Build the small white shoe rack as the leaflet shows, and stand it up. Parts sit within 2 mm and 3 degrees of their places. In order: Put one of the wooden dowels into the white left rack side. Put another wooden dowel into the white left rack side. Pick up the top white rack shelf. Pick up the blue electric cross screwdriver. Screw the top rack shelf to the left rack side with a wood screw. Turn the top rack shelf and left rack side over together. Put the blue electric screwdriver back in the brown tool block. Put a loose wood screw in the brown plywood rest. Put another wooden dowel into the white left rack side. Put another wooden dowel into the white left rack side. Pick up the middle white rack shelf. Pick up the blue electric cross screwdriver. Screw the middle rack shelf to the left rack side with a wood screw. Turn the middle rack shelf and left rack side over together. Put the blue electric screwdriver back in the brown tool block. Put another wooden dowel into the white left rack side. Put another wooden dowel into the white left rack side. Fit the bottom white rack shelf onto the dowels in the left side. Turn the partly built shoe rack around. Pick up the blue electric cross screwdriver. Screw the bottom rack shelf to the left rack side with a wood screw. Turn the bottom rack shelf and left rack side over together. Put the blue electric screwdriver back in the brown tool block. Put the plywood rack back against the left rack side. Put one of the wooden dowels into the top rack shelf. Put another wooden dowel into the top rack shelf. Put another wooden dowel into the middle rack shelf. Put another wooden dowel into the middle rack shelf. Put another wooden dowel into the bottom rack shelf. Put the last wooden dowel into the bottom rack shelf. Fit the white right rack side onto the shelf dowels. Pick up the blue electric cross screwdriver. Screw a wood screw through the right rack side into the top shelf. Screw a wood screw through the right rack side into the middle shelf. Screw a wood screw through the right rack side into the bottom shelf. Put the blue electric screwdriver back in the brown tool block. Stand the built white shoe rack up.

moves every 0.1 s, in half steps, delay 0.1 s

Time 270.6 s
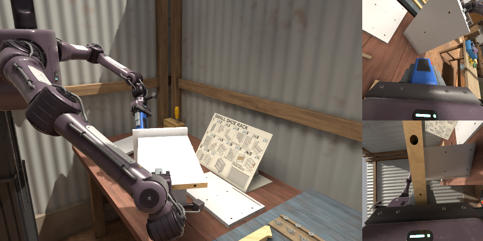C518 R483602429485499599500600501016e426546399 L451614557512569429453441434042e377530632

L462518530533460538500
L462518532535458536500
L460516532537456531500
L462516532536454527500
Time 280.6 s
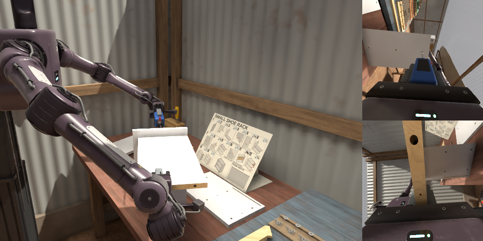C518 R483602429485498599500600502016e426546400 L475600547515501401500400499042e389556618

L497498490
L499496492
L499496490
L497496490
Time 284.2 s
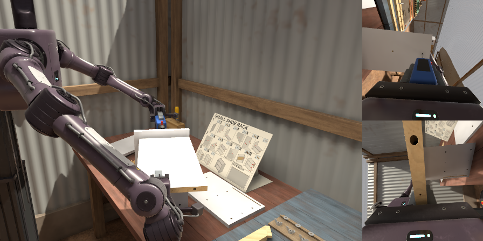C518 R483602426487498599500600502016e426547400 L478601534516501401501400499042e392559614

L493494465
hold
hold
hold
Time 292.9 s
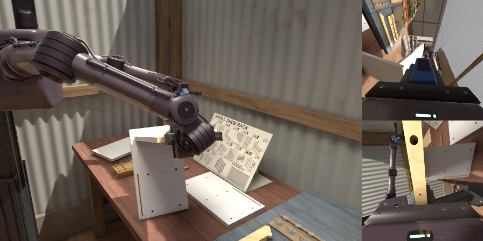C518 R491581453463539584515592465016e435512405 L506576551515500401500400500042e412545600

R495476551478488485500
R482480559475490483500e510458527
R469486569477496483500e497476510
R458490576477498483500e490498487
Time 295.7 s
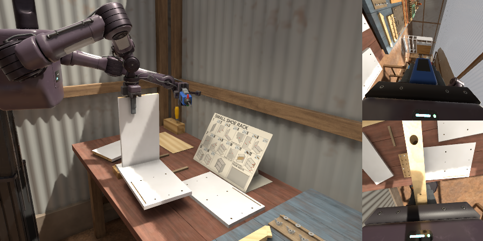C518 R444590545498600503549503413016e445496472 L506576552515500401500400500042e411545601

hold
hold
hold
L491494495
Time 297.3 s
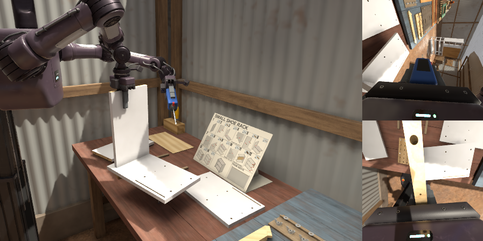C518 R438578524499600503580502439016e442485449 L487578542513552415507414449042e400522619

R483452436497468492500e474472443 L438506474554500509500
R481452436499466492500e471476439 L436506475554502509500
R481452436501468492500e467480438 L436504475554500509500
R483452436501468490500e465484434 L436502475554500509500
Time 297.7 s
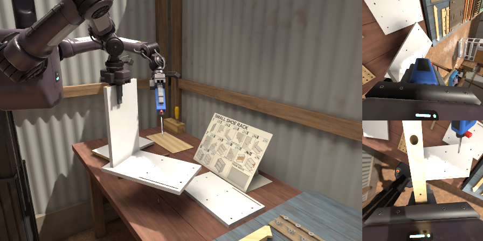C518 R434569511499600503593502463016e436481434 L474581537509582443511443419042e402508614

R485454435501468490500e457482435 L438502476554500509500
R485454437501468490500e445474435 L438502478554500509500
R484452440503468492500e440482434 L436500478554500509500
R482454446503470492500e449496436 L441500480550500509500
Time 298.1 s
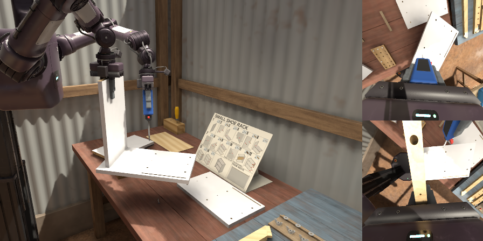C518 R431562498499600502599502485016e429478422 L463582533504597476514476404042e408499603

R489468467503482490500e470502462 L462500487531500506500e522470426
R497484492e488500488 L485498496
Re495500497
hold
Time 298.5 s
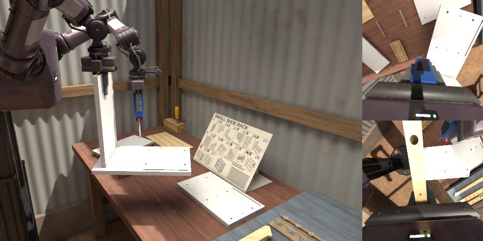C518 R429557489500600502600500500016e423478414 L455582529500600501514501401042e413492588

hold
hold
hold
L495496495
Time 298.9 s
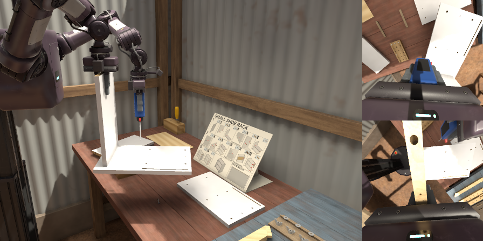C518 R429557491499600502600501500016e423478414 L455582530500600500515500401042e413492589

hold
hold
hold
L496496503 B501502500
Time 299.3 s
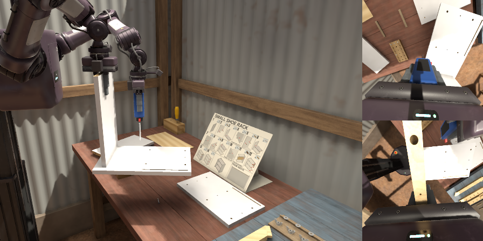C518 R429557490499600502600501500016e423478414 L455582530500600500514500401042e413492588

B505509500
B510518500
B515527500
B519536500
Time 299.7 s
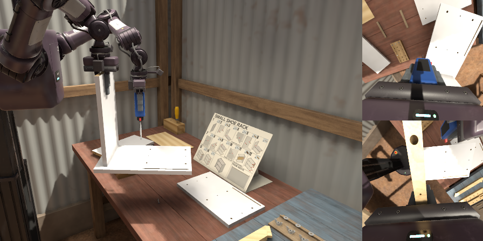C518 R430557494499600502600501499016e425477423 L456582534500600500514500401042e415492596

B524544500
B527549499
B529553499
B531556500
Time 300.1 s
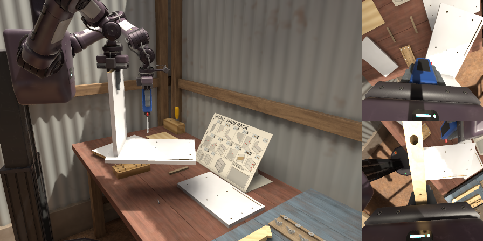C518 R436557515499600502600501500016e429477439 L462582555500600499514500401042e419492613

B532558500
B532557500
B530556499
B529552500
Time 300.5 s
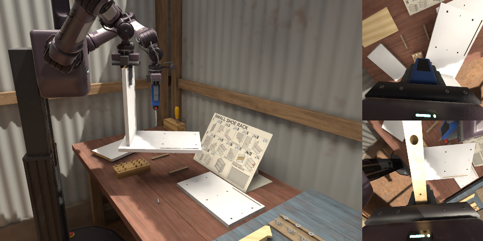C518 R444557545499600502600501499016e438478473 L470582585500600500514500401042e429492647

B526547500
B523541500
L495496493502500500500 B518534499
B514525499
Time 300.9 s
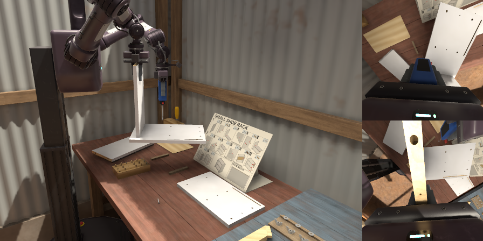C518 R450557568499600502600501499016e443478492 L476582608500600499514499401042e434492667

B509516500
hold
hold
hold
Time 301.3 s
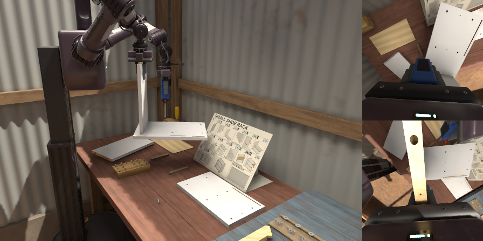C518 R451557575499600502600501499016e444478497 L477582614500600500514500401042e436492671

hold
hold
hold
hold
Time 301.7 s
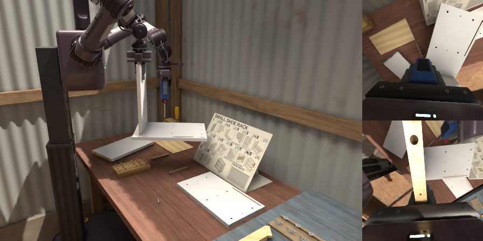C518 R451557573499600502600501499016e444478498 L477582612500600500514500401042e436492671

hold
R496488499 L494494499
hold
R494496499502500498500 L496496501
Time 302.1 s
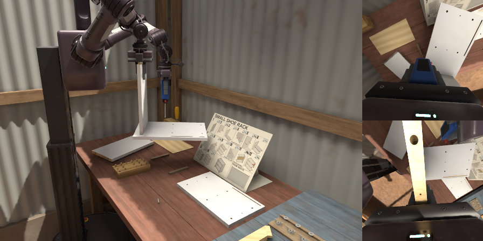C518 R451557574499600502600501499016e444478497 L477582613500600500514500401042e436492671

R496504503e503508504 L496506503e502510498
R499516504501500496500e500522502 L496522503e502526498
R501528506e498534498 L496538503e502540498
R499538504e497542496 L496544503e504546497
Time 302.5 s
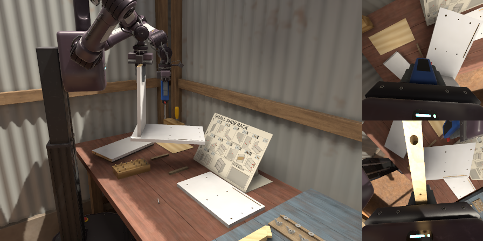C518 R451562573497600501600503499016e445483498 L477586613500600500514500401042e436497671

R496536503e497542496 L496542501e504544497
R496530501e495540497 L494536501e502540498
R496520501e492534497 L494528501e500536498
R498506502e489524495 L496514501e498526498
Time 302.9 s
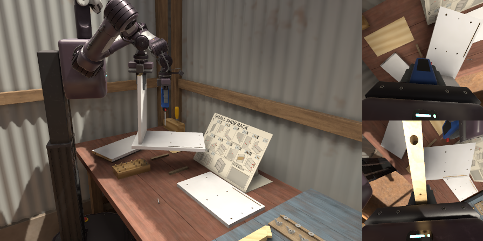C518 R451571573497600501600503499016e446490498 L477595613500600500514500401042e436504671

L496500503
hold
hold
hold
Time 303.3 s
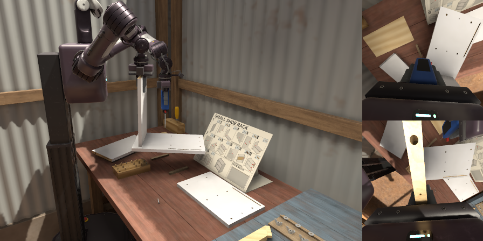C518 R451573573497600501600503499016e445493498 L477597613500600500514500401042e436507671

L498504543500510500500e482484519
L498512589500520500500e466480547
L496514620498526498500e459494570
L496516632498528498500e458510576
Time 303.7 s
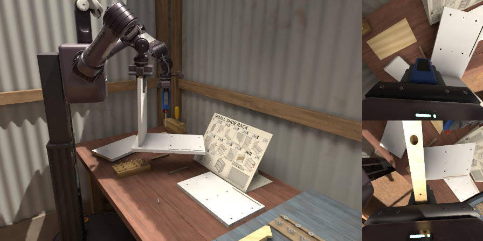C518 R451573573497600501600503499016e445493498 L478599625500600500504500400042e429504681

L499516637500530500500
L499518635502532500500
L500516631502532500500
L500516629500532500500e460522550
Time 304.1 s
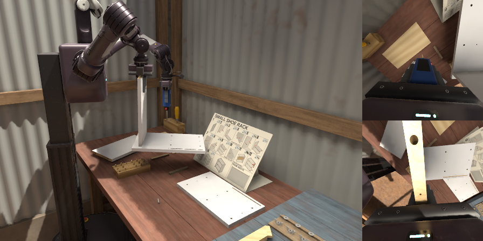C518 R451573574497600501600503499016e445493498 L478604655500600500481500402042e419507696

L498516632500532500500e462534550
L496518634500532500500e467534541
L498518633502532500500e474536534
L500516631502532500500
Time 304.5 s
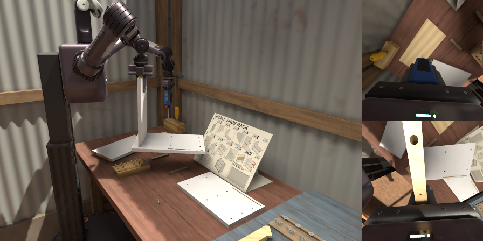C518 R451573574497600501600503499016e445493498 L479608684500600499458499409042e410514706

L500516629500532500500e490530517
L500516629500532498500e498530512
R498490498 L500516629502532498500e509532505
L500514629502532498500e524534497
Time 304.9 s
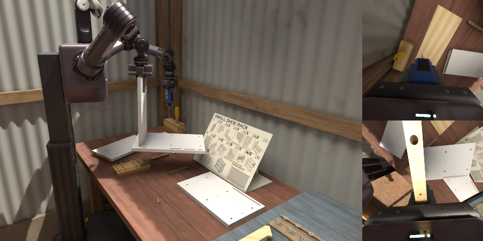C518 R451573574497600501600503499016e445493498 L479613714500600499438499422042e408520709

L500514619502530500500e539534487
L501512607502528500500
L500510585502524500500
L501506563502518498500
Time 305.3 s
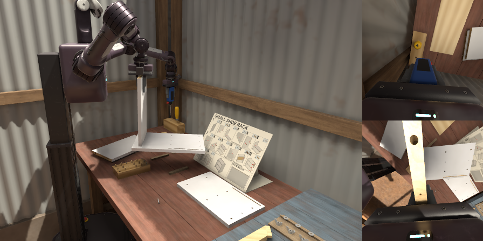C518 R451573574497600501600503499016e445493498 L479617737500600499424499436042e413526708

L501512534502510498500
L498520512
L496522501
L495518497500500500500
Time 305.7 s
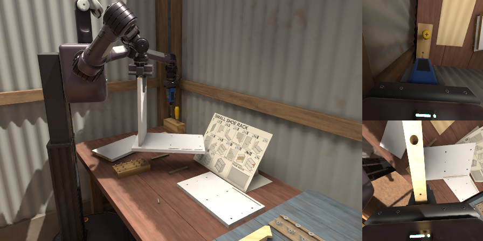C518 R451573574497600501600503499016e445493498 L480622747500600499418500442042e419532704

L495510495
hold
L497496494
hold
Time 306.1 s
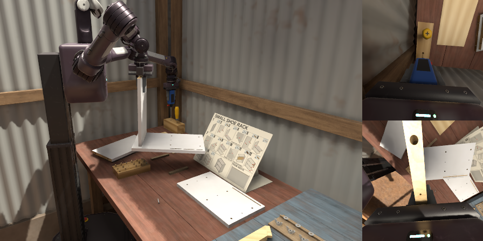C518 R451573574497600501600503499016e445493498 L480625747500600499418500442042e420533704

hold
hold
L493506493
L494516489502502500500
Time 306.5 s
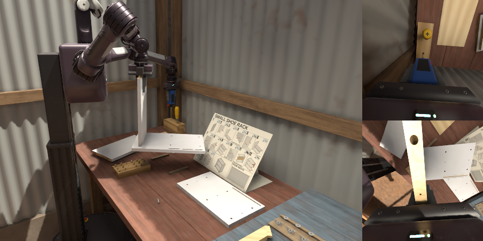C518 R451573574497600501600503499016e445493498 L480625747500600499418500442042e420533704

L495520491
L495516495
L495518497
L495520495
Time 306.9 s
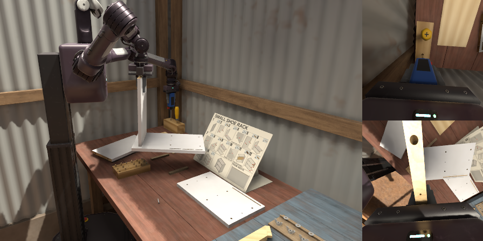C518 R451573574497600501600503499016e445493498 L480631747500600500418500443042e420536704

L495526495
L495532497
L495534497
L495534495
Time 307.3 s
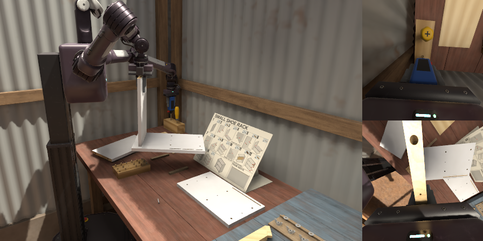C518 R451573574497600501600503499016e445493498 L480639746500600500418500443042e421541703

L495528497
L495522497
L493510495
hold
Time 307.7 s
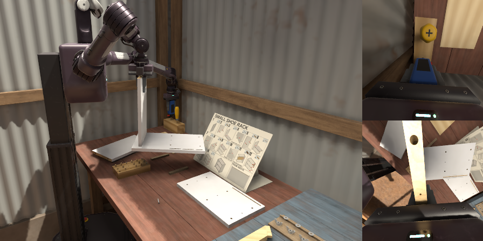C518 R451573574497600501600503499016e445493498 L480645746500600500418500443042e423545702

L495492497
hold
hold
L495496495500500500524
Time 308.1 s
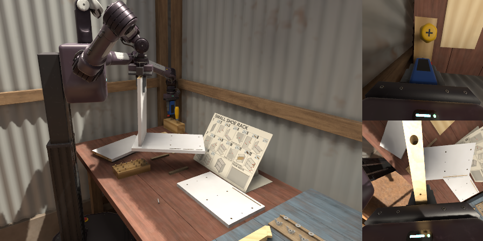C518 R451573574497600501600503499016e445493498 L480645746500600500418500443042e423545701

hold
hold
hold
hold
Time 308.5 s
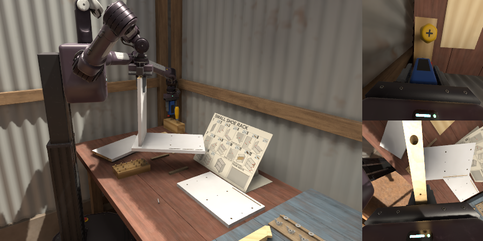C518 R451573574497600501600503499016e445493498 L480645746500600500418500443063e423545701

hold
R504488497 L495494497
R520472483e475490483 L495466497
R540456466e460488473 L495432497
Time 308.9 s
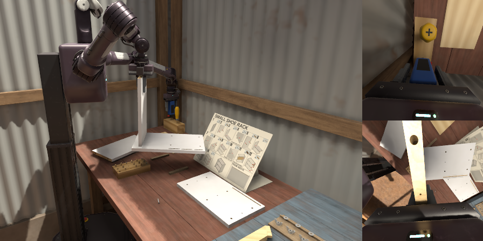C518 R451572573496600501600504500016e445493498 L480644746500600500418500443066e423545701

R557444458e466492476 L493414495
R563446457e468488484 L491416495
R567450460e467482492 L494424497
R567452462e475486497 L497436494
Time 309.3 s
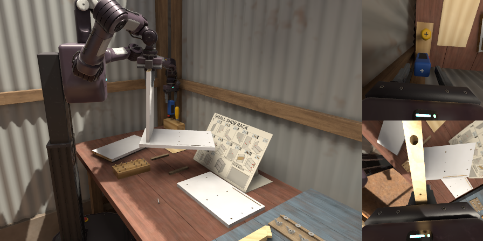C518 R466562564496600501600504500016e437489494 L480625746500600500418500443066e418532705

R567450462e486488500 L500452488
R567452460e487484506 L503466477
R565452461e482478515 L505468463
R565450461e481472523 L506462455
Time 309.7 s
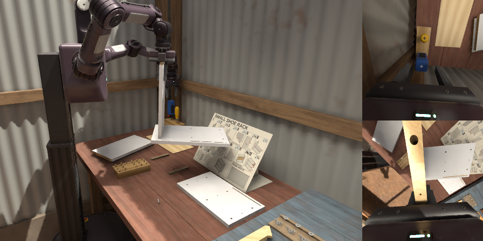C518 R481554555496600501600504500016e434485497 L482616742500600500418500443066e417526705

R565448461e486470530 L505456451
R562452463e490474532 L507456451
R537466479e495486519 L507458451
R513482492e496498503 L507458451
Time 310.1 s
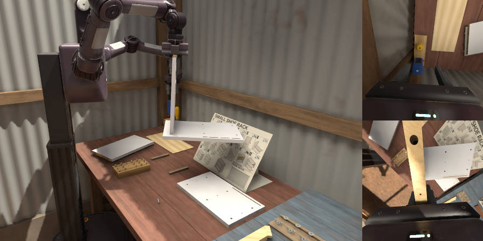C518 R492546548496600502600504499016e432480503 L484608733500600500418500443066e415522705

Re499502496 L505456451
L505456449
R496488503505500491500 L507458451
R498490502504500487500 L506462455
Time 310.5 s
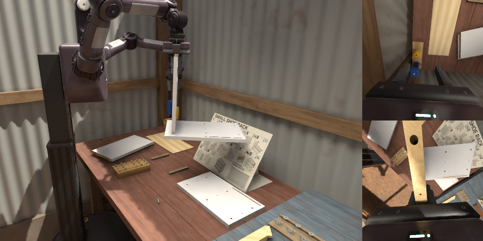C518 R493546548497600501600503499016e432479504 L486599722500600500418500443066e414516704

R500488500 L502474471
L497490490
hold
hold
